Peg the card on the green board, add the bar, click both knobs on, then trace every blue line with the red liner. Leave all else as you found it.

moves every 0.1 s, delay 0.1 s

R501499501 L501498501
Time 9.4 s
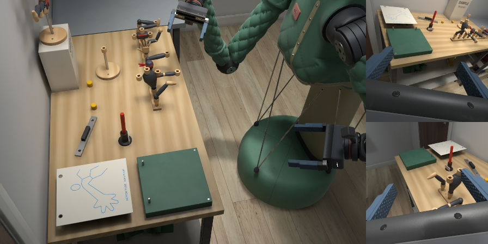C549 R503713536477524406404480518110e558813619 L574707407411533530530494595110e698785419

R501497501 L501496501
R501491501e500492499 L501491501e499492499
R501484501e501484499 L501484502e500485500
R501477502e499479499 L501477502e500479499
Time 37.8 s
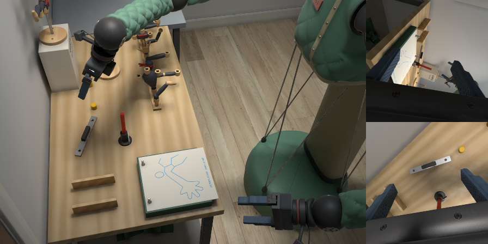C549 R428709467458591504524507597110e494696579 L539732371405526517474403505088e676624344

R494496505505495501500
R496497505504496501500
R497497505503497501500
R498497503e501501492
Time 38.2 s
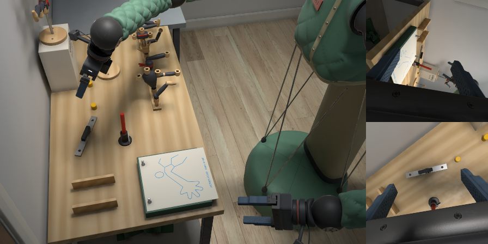C549 R425708469457590507517500598110e493693579 L539732371405526517474403505088e676624344

R499497502
hold
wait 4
R502498502
R502497502
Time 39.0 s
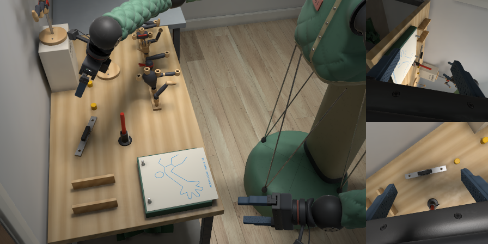C549 R425708469456590507517500599110e493693579 L539732371405526517474403505088e676624344

R502497502
hold
hold
R501499501
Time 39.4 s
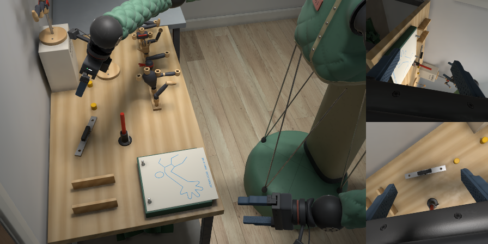C549 R425708469456590507517500599110e493693579 L539732371405526517474403505088e676624344

R499504500
R497511499500499500487
R495521498
R493529497500500500484
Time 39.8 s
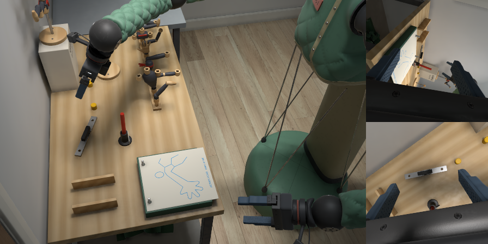C549 R424711468456590507516500599097e493694579 L539732371405526517474403505088e676624344

R491539496
R489545495
R490548495
R491549496
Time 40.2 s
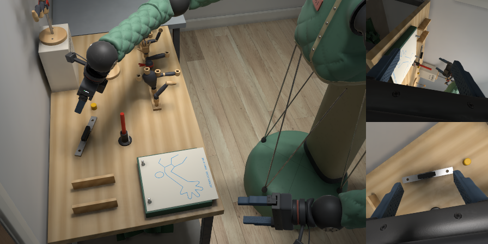C549 R419732466457590508517500599086e496703575 L539732371405526517474403505088e676624344

R493541497
R495534498500500500497
R497524499500500501497
R499516500
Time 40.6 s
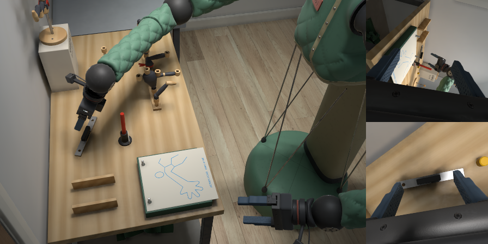C549 R416748464457590508517500599085e499709572 L539732371405526517474403505088e676624344

R500506501500499500500
hold
R501498501500500500500
hold
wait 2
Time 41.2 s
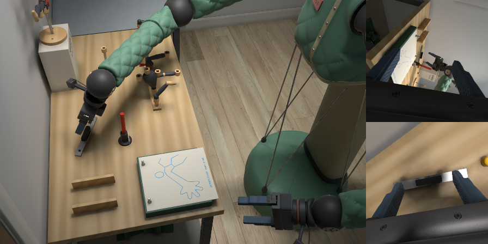C549 R416750464456590508516499599083e499710572 L539732371405526517474403505088e676624344

R500504501
R500510501
R501518500
R501523500
R501524500
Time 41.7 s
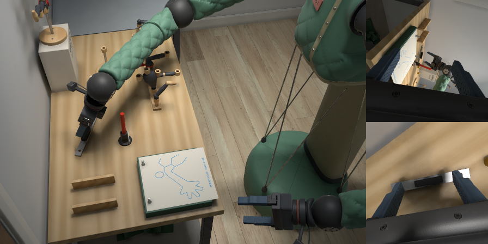C549 R416756464456590508516499599083e500713571 L539732371405526517474403505088e676624344

R501520501499501500500
R501513501
R501507501
R501502501
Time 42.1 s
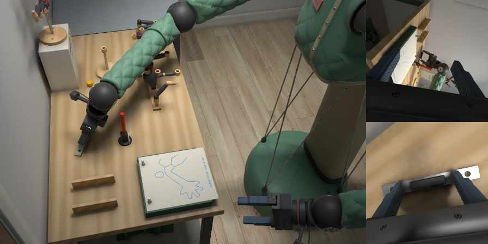C549 R415765464457590507517500599083e502716571 L539732371405526517474403505088e676624344

hold
R500499502500500500460
R500499502500500500460
R501498501500500500460
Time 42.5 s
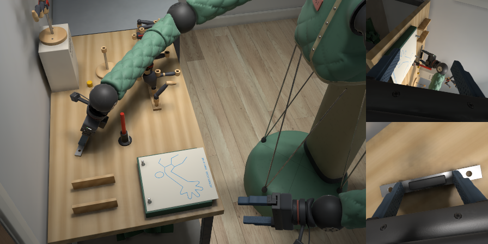C549 R415765464457590508517500599080e502716570 L539732371405526517474403505088e676624344

R501498501500500500460
R501498501500500500490
R501498501500500500490
R501498501500500500490
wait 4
R501493501
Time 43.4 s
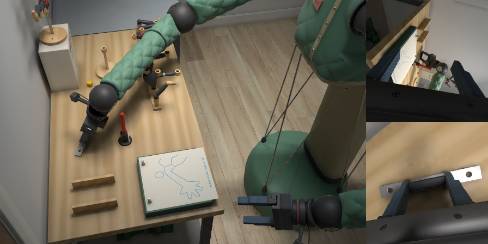C549 R415765464457590508517500599059e502716570 L539732371405526517474403505088e676624344

R502488499
R504483492500499500500
R507480484500498500500
R511478473500496501500
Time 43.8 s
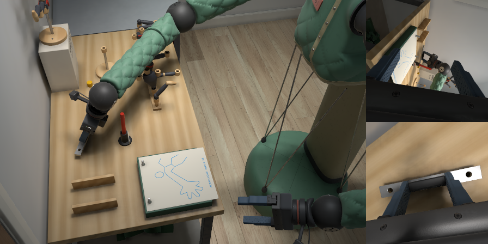C549 R416761461457590507516500599059e501714569 L539732371405526517474403505088e676624344

R515478464500495501500
R520480459500495500500
R524480458500494500500
R527477459499494500500
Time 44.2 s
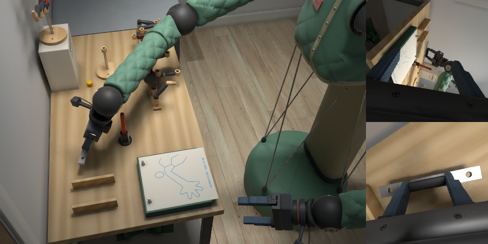C549 R424752443456590504508499600059e502709556 L539732371405526517474403504088e676624344

R529474462499494500500
R532473466500494500500
R535473469500494500500
R538476471500494500500
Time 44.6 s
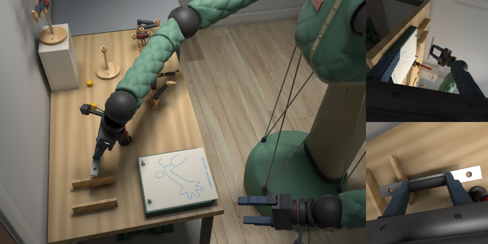C549 R438741427456590500499500600059e504705547 L539732371405526517474403505088e676624344

R541480475500494500500
R545488478500494500500
R547497482500494499500
R549507485500494499500e509510489
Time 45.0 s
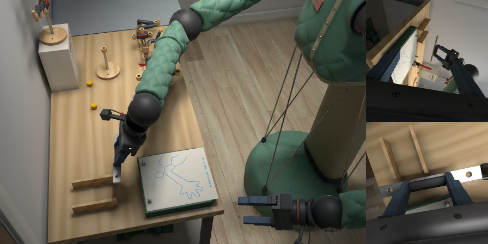C549 R454736418456590496491499600059e505705543 L539732371405526517474403505088e676624344

R547514489500494500500e509513492
R542518492500494500500
R535518495499495500500
R524513498
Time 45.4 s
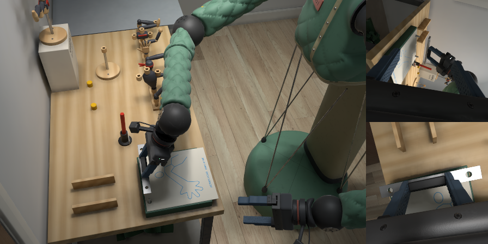C549 R474744412456590492481500598059e508713542 L539732371405526517474403505088e676624344

R516509500500498499500
R508503500
hold
hold
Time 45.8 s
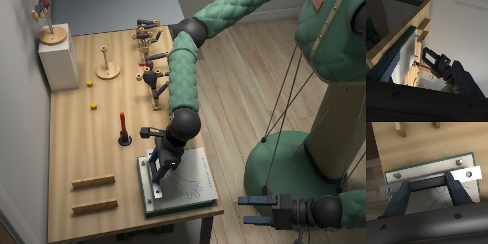C549 R478747412457590491480500598059e509715542 L539732371405526517474403505088e676624344

hold
R497499501500500501500
R493502500
R489505499499500501500
R487507498499500502500
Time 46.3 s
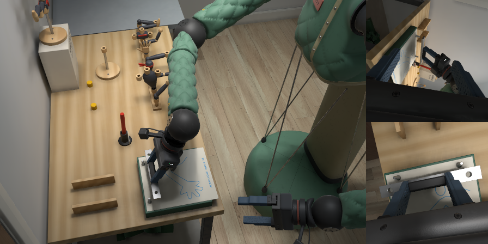C549 R476748411457590491480500598059e509715542 L539732371405526517474403505088e676624344

R489508499
R494507500
R498507501
R500507501
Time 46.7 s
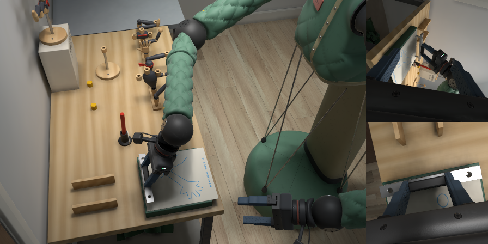C549 R472752411455589491480500598059e510715541 L539732371405526517474403505088e676624344

R501508502
R501508502
R501507501
R501504501
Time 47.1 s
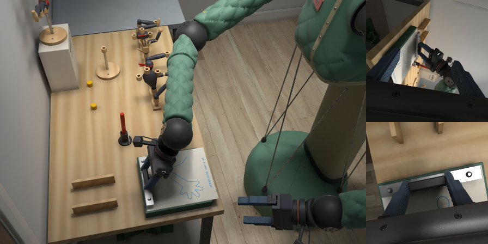C549 R472756411455589491480500598059e511717542 L539732371405526517474403505088e676624344

hold
hold
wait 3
R501497501
R500495501500500500511
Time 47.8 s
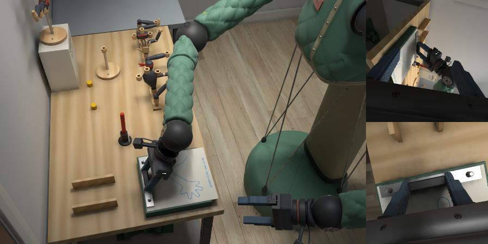C549 R472757411455589491480500598059e511717542 L539732371405526517474403505088e676624344

R497488503
R492481506499499500517
R483476512499498501500
R476475517500498501500
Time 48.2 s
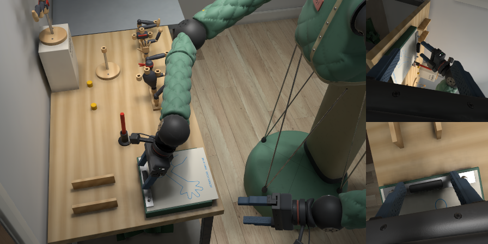C549 R469752412455589490479500598076e509716543 L539732371405526517474403505088e676624344

R468475523500498501500
R463477527500498501500
R461481531500497501500
R462482533499497501492
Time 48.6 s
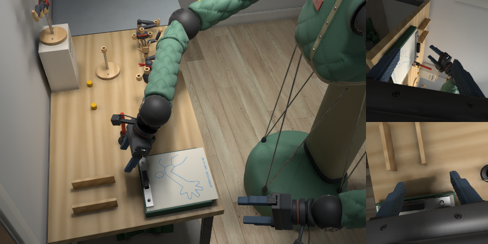C549 R452742424454588488475500597076e503709554 L539732371405526517474403505088e676624344

R463485536499497502500
R465488538500497502484
R467492542500497501500
R469494543499497501490
